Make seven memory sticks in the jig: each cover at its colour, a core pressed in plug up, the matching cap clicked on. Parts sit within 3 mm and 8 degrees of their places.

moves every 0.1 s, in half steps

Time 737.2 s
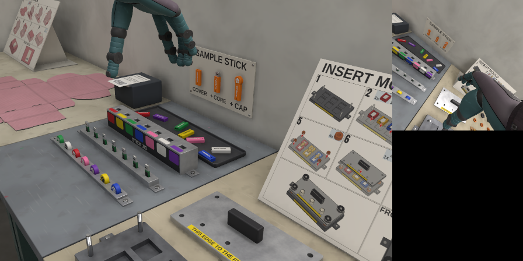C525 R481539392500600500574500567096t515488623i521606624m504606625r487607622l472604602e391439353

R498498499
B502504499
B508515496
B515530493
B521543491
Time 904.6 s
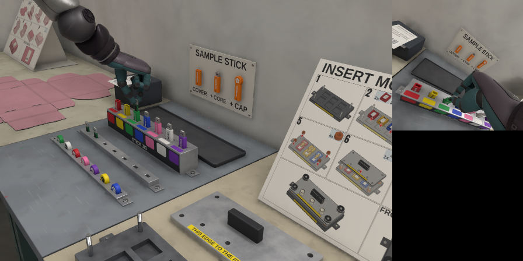C525 R463584476507600506584491553000t515538624i517554626m506545565r490543557l478541552e389464437

R500510497500504500500t502514495i502485494r500499501
R500520497500510500500t503524490i504475488
R500528497t504529486i506470484r499500500
R500530497t504529486m500500499r499501499l500500499
R500530497501502498500t505529486i506470484m500500498r500501498e493532531
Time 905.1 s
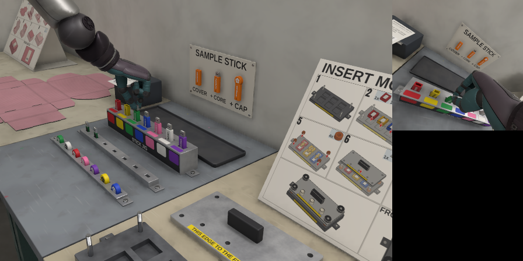C525 R463588476507600505586491550000t515540624i517552626m506545564r490543557l478541552e388467441

R498526496l500501499e493528528
R497520495e493522521
R498516493e498514512
R499500494e500498497
R499484494e500484484
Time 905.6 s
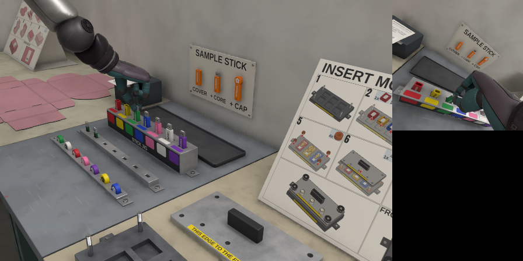C525 R463589476508599506586490550000t515540624i516553626m506545563r490543556l478542551e386469443

R501482496e501482483
R500482497e500486487
Re499492494
Rt504529486i506470483
R500498497
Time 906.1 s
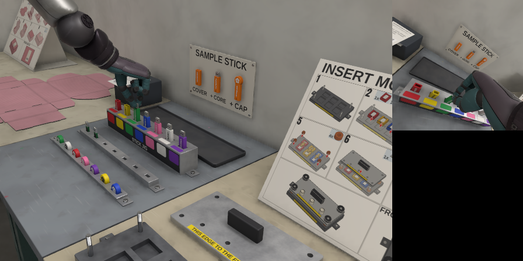C525 R463586476508600506586490549000t514540624i517552626m506545563r490543556l478542551e386467441

hold
hold
R500506497
R500514497t503523490i504477489
R500514497t501508497i501492497
R500510497t500499500i500501500
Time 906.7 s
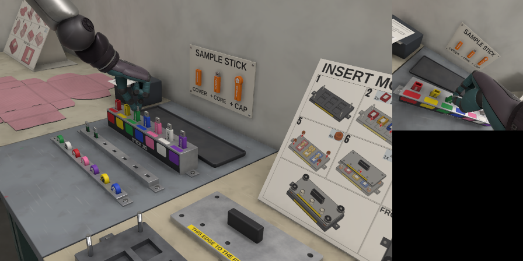C525 R463588476508600506586490549000t514539624i517553626m506545563r490543556l478542551e387468442

R500504497t500497500i500503500
Rt500495500i500504500
Rt501493500i499508499m500501503r500499502l501498502
Rm500499504r500498506l500499503
Rt501498501i499504500m500499508r500499504l501498506
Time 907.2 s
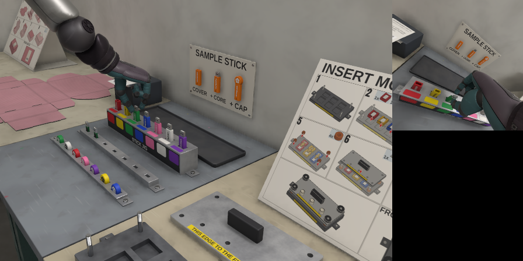C525 R463589475508600506586490549006t515532624i516561625m507544566r490541560l478541553e387469443

Rm500499505r500499503l500499503
Rm500501504r500500502l501498503
R500490497t500501500i500499500m500500502l500499503
R500476497m500500502r500500502
R484466494499498502500m500500502r500500502
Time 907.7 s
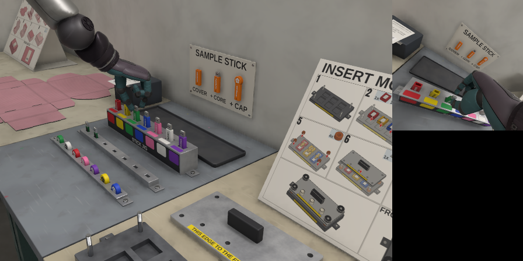C525 R463587475508600506586490550005t515532625i516561626m507544572r490541563l478539559e386468442

R453462487499496502500m500500502r500500502
R424484482497494503500r500500502l501500501
R404520478497492503500
R398554476497492503500e428530539
R398574476497492503500r500499501e430550554
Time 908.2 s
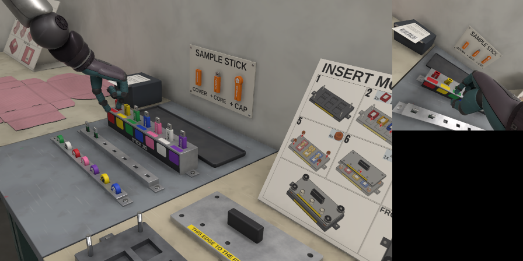C525 R446589472506600504584493554005t515533625i516561626m507544574r490541565l479539560e377465441

R416568480497494503500e439552548
R443548484
R472526490499498502500
hold
hold
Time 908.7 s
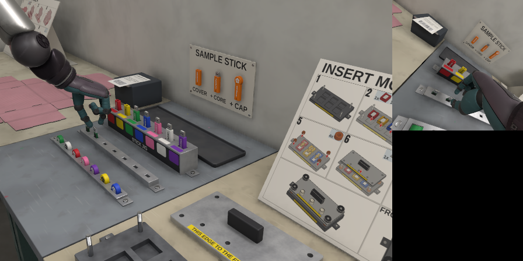C525 R437597470504600503583495556005t515533625i516561626m507544574r490540566l479539560e368472448

hold
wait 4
R497510497
R497520497t500506500i500495500
R497524497
R498518499t500506500i501494500
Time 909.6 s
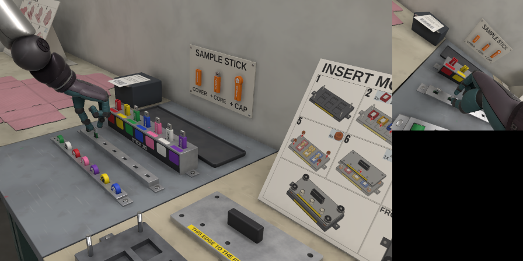C525 R436600470504600503583495556000t515537625i516558626m507544574r490540566l479539560e368474450

R500510497t500505500i501494500
Rt500505500i501494500
Rt500504498i500496498
Rt501507497i501492497m500500497r500500497l500500498
Rt501508496i501494497
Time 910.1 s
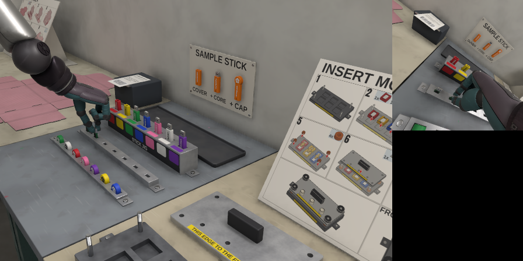C525 R436601470504600503583495556000t515538625i516553626m507544573r490540566l479539559e368476450

Ri501496498m500500497r500500497l501500497
R500488497t502509497i501498498m500500497r500500497l501501497
R500470497m500500497r500500497
R504440501
R512410507i500494497m500500497r500501497l500500498
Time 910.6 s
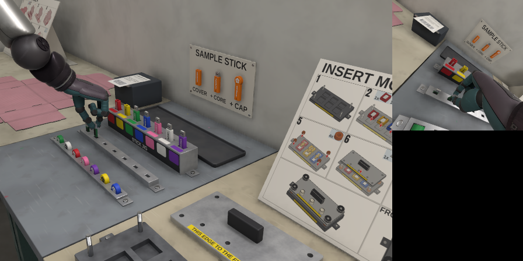C525 R437598470504600503583495556000t515540624i517555626m507544568r490540561l479540555e368472448

R529398521
R551406539
R572434557i501493498m500501498r499501499l500501499
R588464570500502500500
R581488562
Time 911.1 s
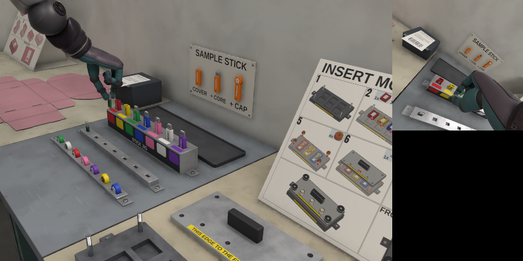C525 R447581479504600503583495556000t515540624i516555625m507545565r490541558l479540553e377460436

R558500543r500501499l500501499
R531502523
R511500506503500500500
hold
hold
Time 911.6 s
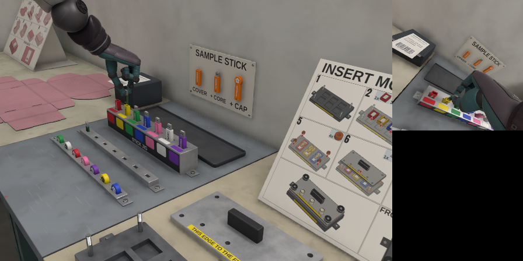C525 R455582485504600503583495555000t515540624i516555626m507545565r490542557l478541552e384462437

hold
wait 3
R498502499498496499500
R498504499498494499500
R498506499
R500506497
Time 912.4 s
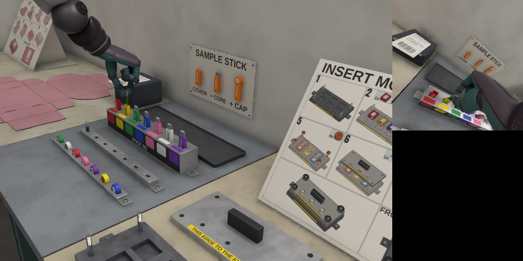C525 R455582485505600503582495557000t515540624i516555626m507545565r490542557l478541552e385463437

R498508496
R500508497
hold
R500502497
hold
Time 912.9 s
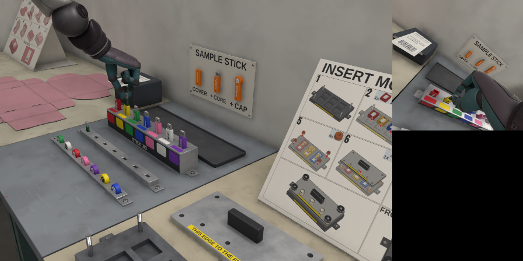C525 R455584485505600503582495557000t515540624i516555626m507545565r490542557l478541552e385464438

hold
R500510497501504498500t502513496i503486494m500499501r500500501l500500501
R500520497501508498500t504523490i505476488
R500528497500508500500t504528486i506471484m500500499r500501500l501500500
R500530497t504528486r500501498l500500499
